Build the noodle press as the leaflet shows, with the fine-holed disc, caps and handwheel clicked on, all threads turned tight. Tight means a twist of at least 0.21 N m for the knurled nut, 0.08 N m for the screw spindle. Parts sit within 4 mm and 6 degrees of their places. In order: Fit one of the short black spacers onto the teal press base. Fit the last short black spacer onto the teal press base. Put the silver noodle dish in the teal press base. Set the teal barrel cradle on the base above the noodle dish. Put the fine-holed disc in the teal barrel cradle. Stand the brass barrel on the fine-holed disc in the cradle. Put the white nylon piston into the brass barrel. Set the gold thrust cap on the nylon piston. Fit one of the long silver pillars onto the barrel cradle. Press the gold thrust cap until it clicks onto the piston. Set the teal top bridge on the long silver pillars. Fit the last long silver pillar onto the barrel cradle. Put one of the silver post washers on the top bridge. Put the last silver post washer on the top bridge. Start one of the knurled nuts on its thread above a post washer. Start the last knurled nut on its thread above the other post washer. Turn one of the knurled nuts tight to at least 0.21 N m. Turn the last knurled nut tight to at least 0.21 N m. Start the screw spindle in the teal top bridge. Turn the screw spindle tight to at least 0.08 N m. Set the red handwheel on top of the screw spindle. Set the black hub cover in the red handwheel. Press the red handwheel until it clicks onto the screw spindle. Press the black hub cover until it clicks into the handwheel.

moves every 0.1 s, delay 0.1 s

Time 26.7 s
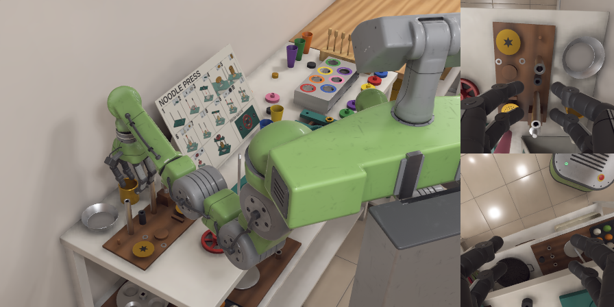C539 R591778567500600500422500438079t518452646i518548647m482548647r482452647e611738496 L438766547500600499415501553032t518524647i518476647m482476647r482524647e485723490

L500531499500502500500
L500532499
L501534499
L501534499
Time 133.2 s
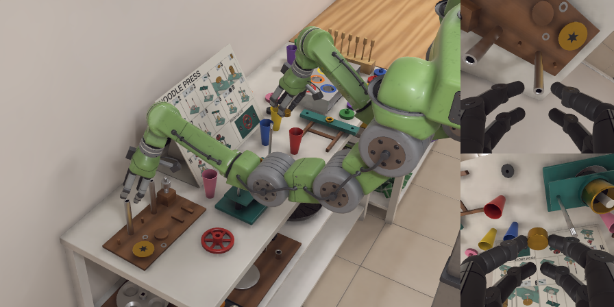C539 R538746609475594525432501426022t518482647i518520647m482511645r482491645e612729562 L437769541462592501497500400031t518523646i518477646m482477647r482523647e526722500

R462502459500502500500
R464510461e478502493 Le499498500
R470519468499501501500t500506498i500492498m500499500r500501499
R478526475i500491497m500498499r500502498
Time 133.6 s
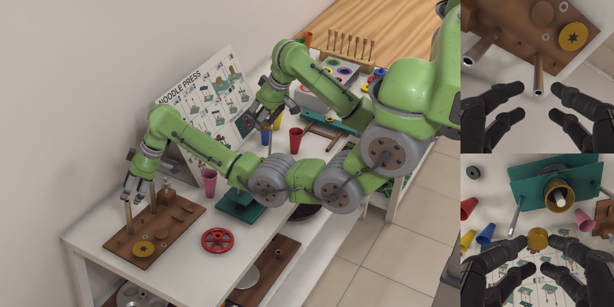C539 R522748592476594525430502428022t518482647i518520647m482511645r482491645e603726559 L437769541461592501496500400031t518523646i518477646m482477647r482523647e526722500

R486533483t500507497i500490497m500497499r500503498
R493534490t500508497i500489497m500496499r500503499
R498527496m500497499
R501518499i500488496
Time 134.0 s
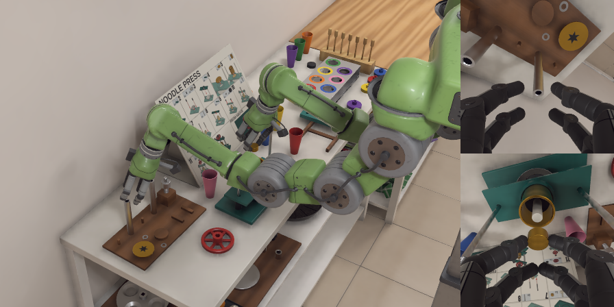C539 R516761586476594525430501429021t518483646i518520647m482508644r482494643e601731557 L437769541461592501496500400031t518523646i518477646m482477647r482523647e526722499

R502509500t500506498i500490497m500500499r500500501
Rt500504499i500493498m500503501r500497501
Ri500494498r500497501
hold
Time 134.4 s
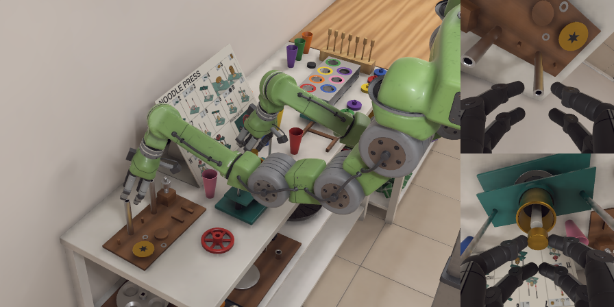C539 R516765586476594525430501428021t518482647i518520647m482509644r482492644e602733557 L437769541461592501496500400031t518523646i518477646m482477647r482523647e526722499

hold
hold
R502499501 L502499500
L502499501
hold
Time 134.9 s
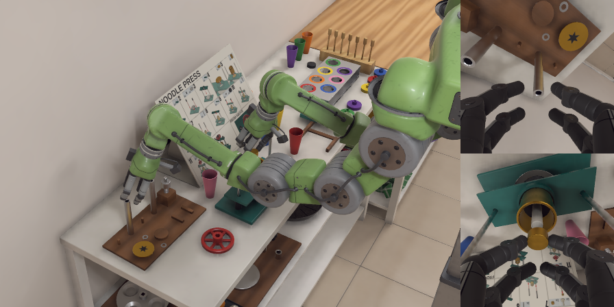C539 R516765586476594525430501428022t518482647i518520647m482511645r482491645e602733557 L437769541461592501496500400031t518523646i518477646m482477647r482523647e526722500

hold
hold
R503504497501500501500 L502509498
R505508496501499502500 L503519496
R505509497500499502500 L503527496
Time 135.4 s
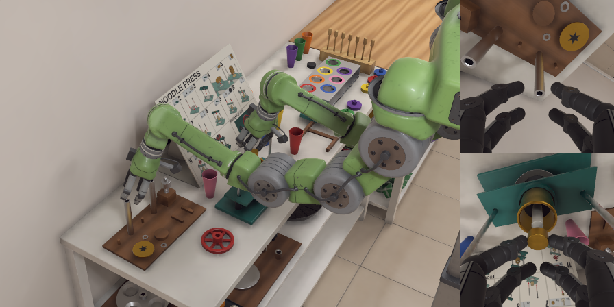C539 R516765586475594525430501428022t518482647i518520647m482511645r482491645e603733556 L437770541461592501496500400031t518523646i518477646m482477647r482523647e527723500

R503507499 L501527498
R501507500 L502524500
R500506500 L501516500
R501503500 L501508500
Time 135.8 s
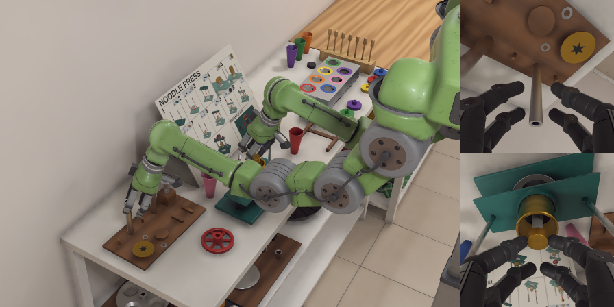C539 R517769585473593525431499428022t518482647i518520647m482511645r482491645e606735556 L437781540461592501496500400031t518523646i518477646m482477647r482523647e528725499

hold
hold
R501500499
Lt500498500i500502500m500503500r500497500
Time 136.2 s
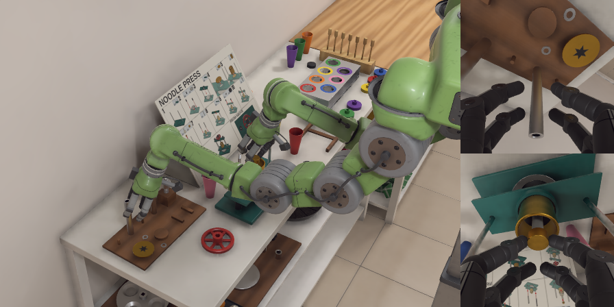C539 R517770585473593525431500428022t518482647i518520647m482511645r482491645e606736556 L437783540461592501496500400031t518523646i518477646m482477647r482523647e528726499

Lt500496500i500504500m500505500r500495500
Lt500496500m500505500
L501499500t500496500i500504500m500505500r500495500
Lt500496500i500504500m500505500r500495500
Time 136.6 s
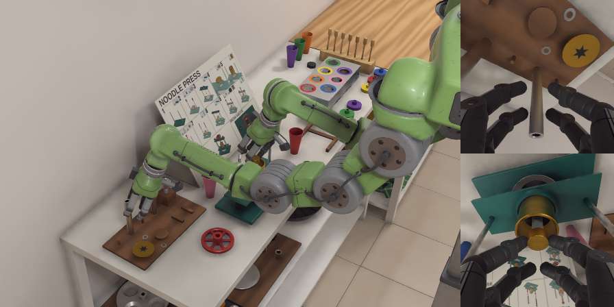C539 R517770585473593525431500428021t518482647i518520647m482511645r482491645e606736556 L437783540461592501496500400023t518519646i518480646m482482647r482519647e528726499

Lt500496500i500504500m500505500r500495500
Lt500496500i500504500m500505500r500495500
Lt500496501i500504501m500501500r500499500
Lt500496500i500504500
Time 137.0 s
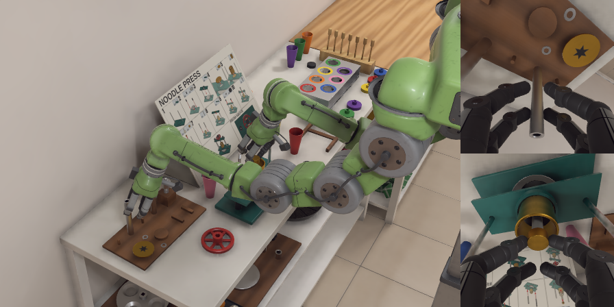C539 R517770585473593525431500428021t518482647i518520647m482511645r482491645e606736556 L437783540461592501496500400014t518514646i518485646m482485647r482515647e528726499

Lt500496500i500505500m500500499r500500499
Lt500498499i500503498m500506498r500494498
Lt500496498i500506497m500511496r500489496
Li500505497
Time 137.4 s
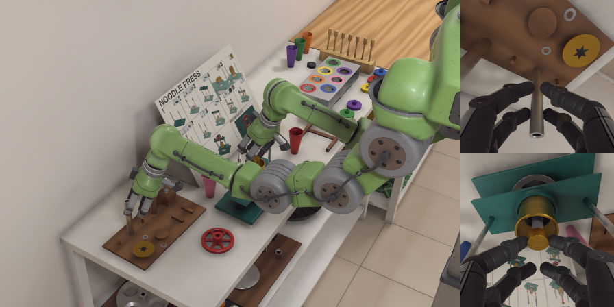C539 R517770585473593525431500428021t518482647i518520647m482511645r482491645e606736556 L437783540461592501496500400005t518510646i518489646m482486647r482514647e528726499

hold
Rt500503499i500496499
Rt500501500i500499500
Rt500499500i500501500 Li500501500
Rt500498500i500501500m500502500r500498500
Rt500498500i500502500m500503500r500497500
Rt500497500i500502500m500504500r500496500
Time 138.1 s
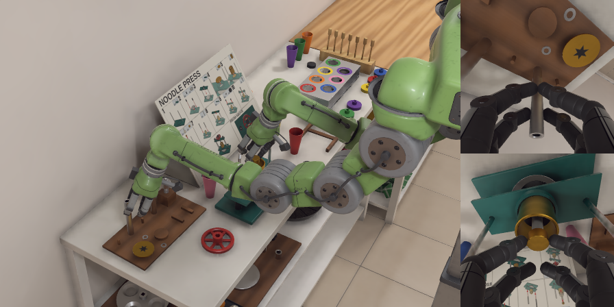C539 R517770585473593525431500428025t518481647i518522647m482511645r482490645e606736556 L437783540461592501496500400000t518508645i518493644m482486647r482514646e528726499

Rt500495500i500505500m500509501r500491501
Ri500503499m500509501r500490501
Ri500500499m500508501r500491501
Rr500494501
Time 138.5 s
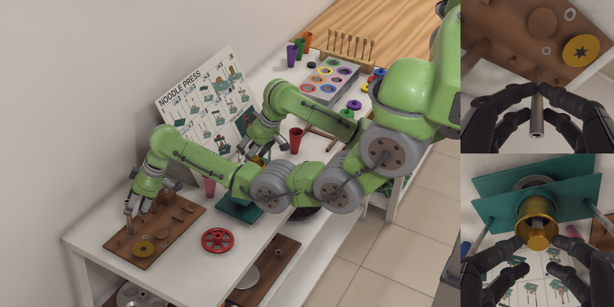C539 R517770585473593525431500428033t518476647i518525647m482520646r482481646e606736556 L437783540461592501496500400000t518508645i518493644m482486647r482514646e528726499

R501498500i500499500m500503501
R500494500497500497500
R500490500494500493500
R499490501491501490500
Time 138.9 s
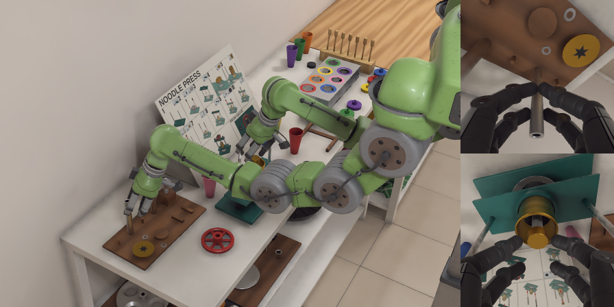C539 R517769585476594522431499428033t518476647i518524646m482524647r482477646e605735556 L437783540461592501496500400000t518508645i518493644m482486647r482514646e528726499

R499493501491501489500
R500496501494500493500
R501498500
Rt500501500
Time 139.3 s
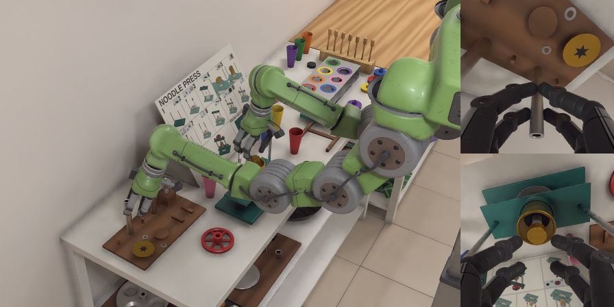C539 R516767585488598513430501428032t518475647i518524646m482524647r482477646e596728559 L437784540461592501496500400000t518508645i518493644m482486647r482514646e528726499

hold
hold
Rt500502500i500499500m500499500r500501500
Rt500506500i500495500m500495500r500505500
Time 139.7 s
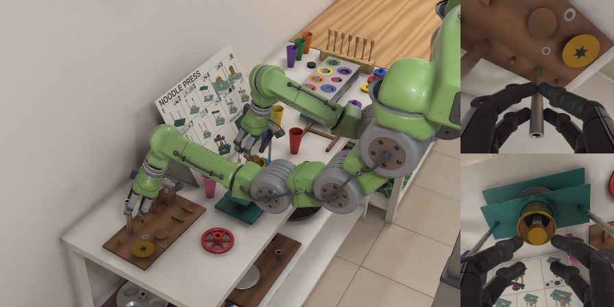C539 R517766585487598513430500428031t518476647i518524646m482524647r482477646e596728560 L437783540461592501496500400000t518508645i518493644m482486647r482514646e528726499

hold
Rt500506500i500495500m500495500r500505500
Rt500506500i500495500m500495500r500505500
Rt500506500i500495500m500495500r500505500
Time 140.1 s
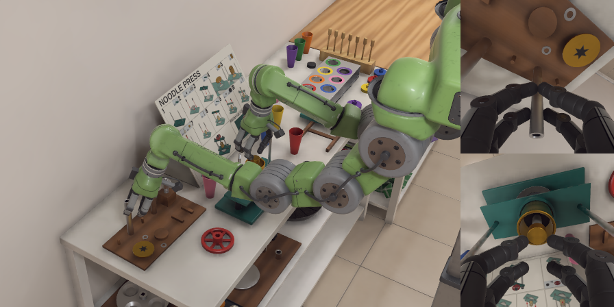C539 R517767585488598513430500428019t518483647i518519646m482519647r482482646e596728560 L437783540461592501496500400000t518508645i518493644m482486647r482514646e528726499

Rt500506500i500495500m500495500r500505500
Rt500506500i500495500m500495500r500505500
Rt500506500i500495500m500495500r500505500
Rt500506500i500495500m500495500r500505500
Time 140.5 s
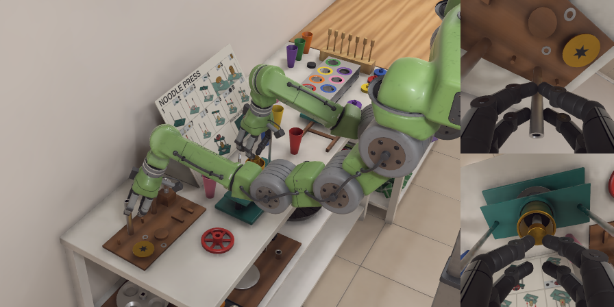C539 R517767585487598513430500428006t518491647i518513647m482513647r482488647e596728560 L437783540461592501496500400000t518508645i518493644m482486647r482514646e528726499

Ri500495500m500495500r500505500
R501500500i500495500m500494500r500505500
R501502500i500495500m500495500r500505500
R501505500t500505497i500494497m500494497r500506497
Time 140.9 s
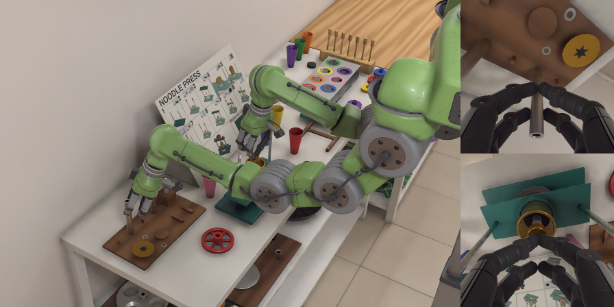C539 R517767585488598513430500428000t518495647i518509647m482507647r482493647e596728560 L437783540461592501496500400000t518508645i518493644m482486647r482514646e528726499

R501506499t500507496i500490495m500490495r500510495
R502508499t500510495i500487493m500487493r500513493
R502510499t500525485i500466478m500466477r500533478
R501513499t500536472i500453458m500453457r500546457
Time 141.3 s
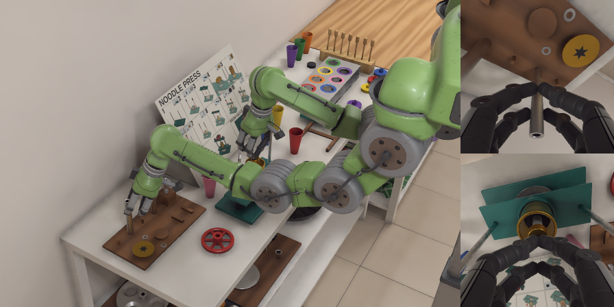C539 R517768585487598513430500428000t518496646i518507646m482506646r482495646e596728560 L438783540461592502496500400000t518508645i518493644m482486647r482514646e528726499

R501515499t500536471i500452456m500452455r500547455
R501517498
R501520498i500452457r500546456
R502522498
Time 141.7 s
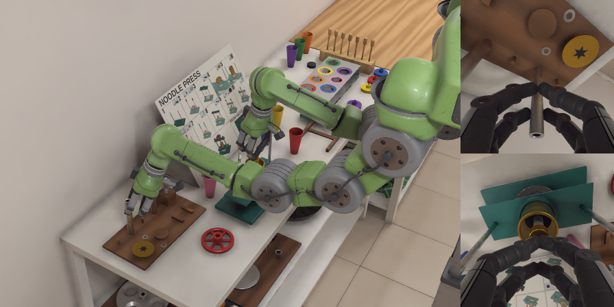C539 R516768585487598513431500428000t518498645i518507645m482504645r482496645e596729560 L438783540461592502496500400000t518508645i518493644m482486647r482514646e528726499

R502522498
hold
hold
R502510498t501534474i500453459m500454457r500546458 L498494501
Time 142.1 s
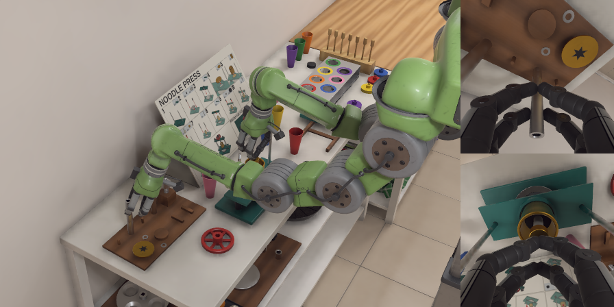C539 R517768585487598512431500428000t518498644i518506645m482504645r482496645e596729560 L438783540461592502496500400000t518508645i518493644m482486647r482514646e527726499

R502497498t501521485i500465475m500467473r500533474 L499484501
R501476500500500500500t500492499i500498496m500499495r500501496 L501472501
R502455504500499501500t500471502i500524501m500526501r500474501 L507464501500502500500
R506449511499498500500t500471502i500529502m500529502r500471502 L520458503500506500500
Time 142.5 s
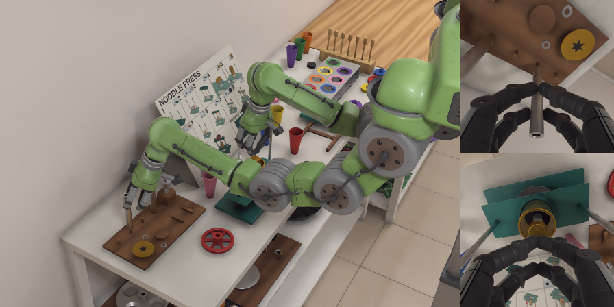C539 R516763586488599512431500428000t518492644i518506643m482506644r482494644e595727560 L437776541461592502496500400000t518508645i518493644m482486647r482514646e528725499

R509457520499497499500 L533460507500510499500
R511469532499495498500i500512501 L544462512500513499500
R513481542498495498500e496479520 L548464515499515499500e512503500
R517491551498495497500 L549463515499516499500
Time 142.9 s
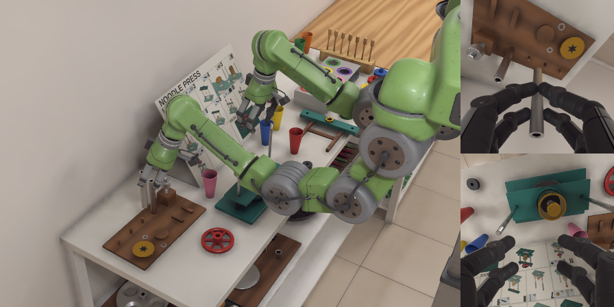C539 R520747596489599509435500424051t518466647i518533646m482533646r482467646e593717564 L452759544462592508481501402000t518508645i518493644m482486647r482514646e534726498

R520500555498496497500 L548461515500515499500
R523508555499497498500 L549461514500513500500
R525511553499497499500 L550461514500512500500
R528515551500498499500 L553465515500511500500
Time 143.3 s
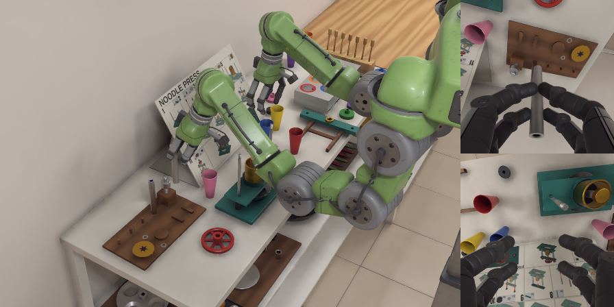C539 R528748618493600505439500421051t518466647i518533646m482534646r482466646e593713574 L471743551464592515462500408000t518508645i518493644m482486647r482514646e543727497

R529517549500498499500 L555469517500510500500
R530521547500498499500 L556473518499508499500
R531523545500499499500 L556477517499507499500
R533525543500499498500 L552482516500506499500
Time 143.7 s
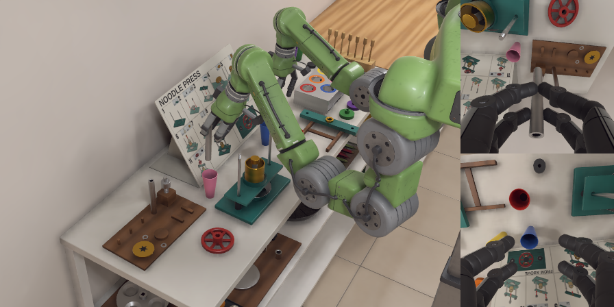C539 R540756639494600503442499419051t518466647i518533646m482534646r482466646e596716584 L494731558466592520450500414000t518508645i518493644m482486647r482514646e552723498

R535527539 L545488513500506499500
R538529535500499499500 L530496508
R540530532500498499500 L516502503
R542531528501498498500 L506503501500501500500
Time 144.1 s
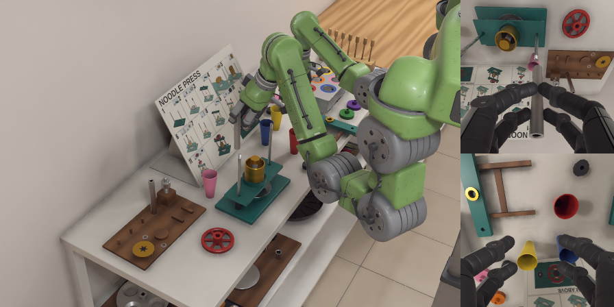C539 R555767656496600501443499418051t518466647i518533646m482534646r482466646e600720592 L510727563468592522444500417000t518508645i518493644m482486647r482514646e560719498

R543533524501499498500 Le504487492
R544533521500499498500
R544533519
R543533516500499499500e516517505 Le504487492
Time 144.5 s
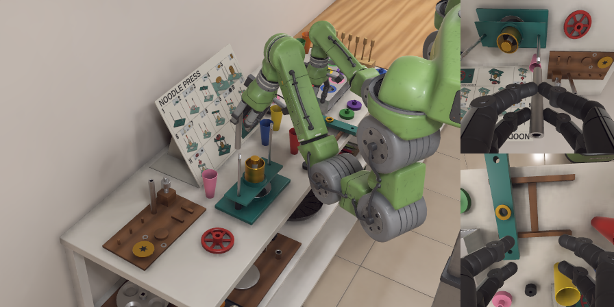C539 R573781666498600500445499416051t518466647i518533646m482534646r482466646e607725596 L511728563468592522444500417000t518508645i518493644m482486647r482514646e560720498

R539530512501499499500e514515504
R529523507501499499500
R518517503
R508509501
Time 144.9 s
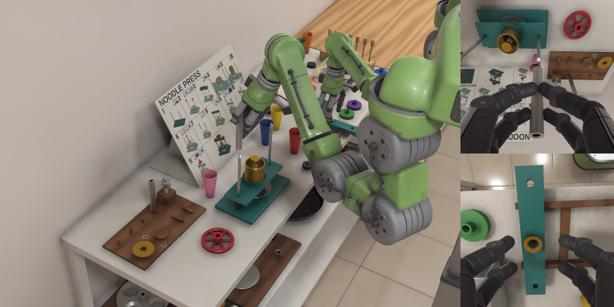C539 R588793671499600500446499416051t518466647i518533646m482534646r482466646e614730598 L511728563468592522444500417000t518508645i518493644m482486647r482514646e562717496

R502503499500500499500
hold
hold
L501499498
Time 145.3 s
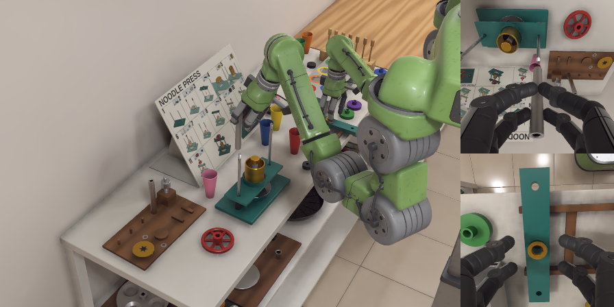C539 R589795672500600500446500416051t518466647i518533646m482534646r482466646e614731598 L510728563468592522444500417000t518508645i518493644m482486647r482514646e561717496

hold
R500498498 L500499497
hold
hold
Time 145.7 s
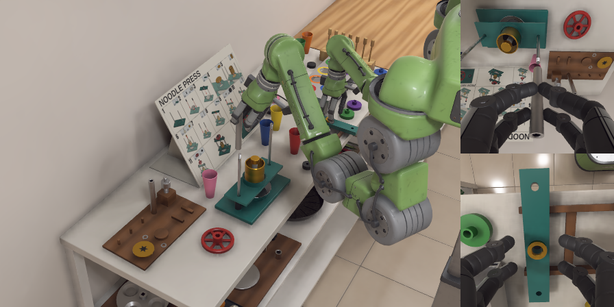C539 R589794671500600500446500416051t518466647i518533646m482534646r482466646e614731598 L510728563468592522444500417000t518508645i518493644m482486647r482514646e562717496

R500499498
hold
hold
R499508500 L503505496
R498518501500499500500 L505509495
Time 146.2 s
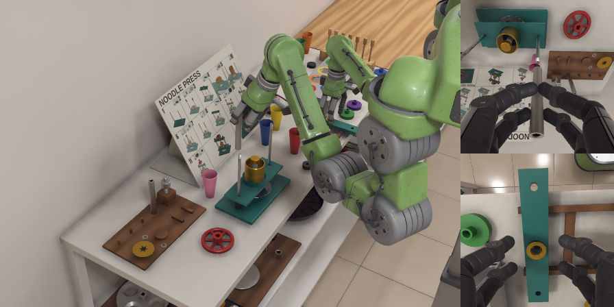C539 R589795671500600500446500416051t518466647i518533646m482534646r482466646e614731598 L510728563468592522444500417000t518508645i518493644m482486647r482514646e561717496

R498519500 L504510496
R499514500 L501507498
R500507499 L500507498
L501507498
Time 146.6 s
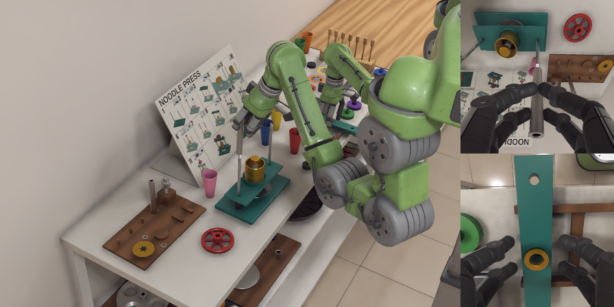C539 R588802672500600499447500415051t518466647i518533646m482534646r482466646e613731600 L512732562468592522444500417000t518508645i518493644m482486647r482514646e563720494

R501499498 L501508498
L501508498
L500505499
hold
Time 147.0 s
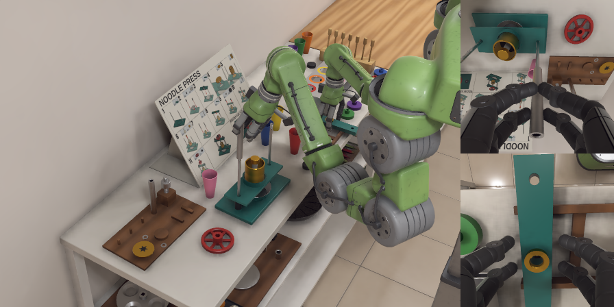C539 R588802672500600500447500415051t518466647i518533646m482534646r482466646e614732599 L512735562468592522444500417000t518508645i518493644m482486647r482514646e563722493

hold
hold
L501503498
L501508498
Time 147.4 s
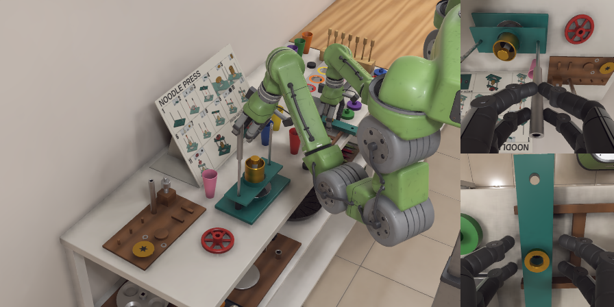C539 R588802672500600500447500415051t518466647i518533646m482534646r482466646e614732599 L512736562468592522444500417000t518508645i518493644m482486647r482514646e563723493

L501515498
L500520498
L500526498
L500530499
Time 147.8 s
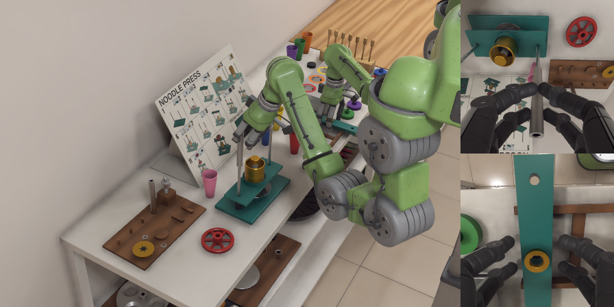C539 R588802672500600500447500415051t518466647i518533646m482534646r482466646e614732599 L512743562468592522444500417000t518508645i518493644m482486647r482514646e564727492

L501532499
L501532498
L500532498
L500532498
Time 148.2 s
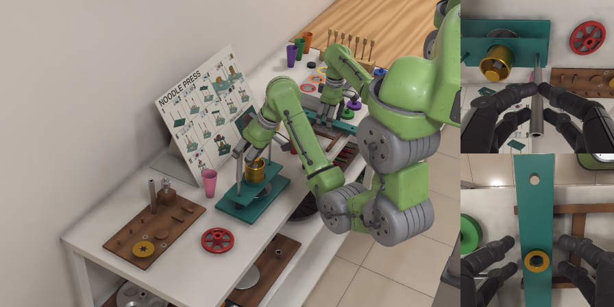C539 R588802672500600500447500415051t518466647i518533646m482534646r482466646e614732599 L512756562468592522444500417000t518508645i518493644m482486647r482514646e566734489

L501528498
L501523498
L501516498
L501510499
